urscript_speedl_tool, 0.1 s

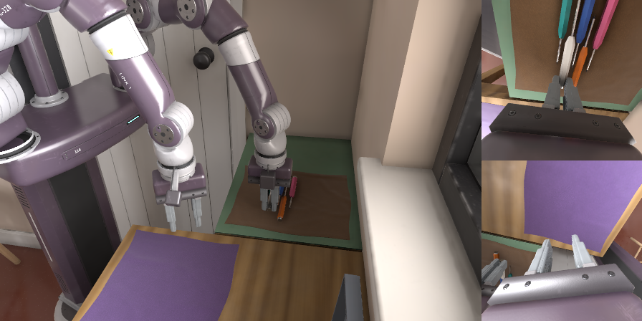R -131 511 551, -1 100 0, -97 -1 -25, 40. L 52 573 671, 0 100 0, 98 0 -22, 13. Base. Camera 1371, -2 55 83, 100 3 0

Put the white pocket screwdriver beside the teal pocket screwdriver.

speedl(in_tool([0.000, 0.000, 0.000, 0.00, 0.00, 0.00]), a=5) # right
rq_move(147) # right
speedl(in_tool([0.001, 0.000, 0.060, 0.00, 0.06, 0.01]), a=5) # left
rq_move(194) # left
set_base([0.000, 0.000, 0.00])
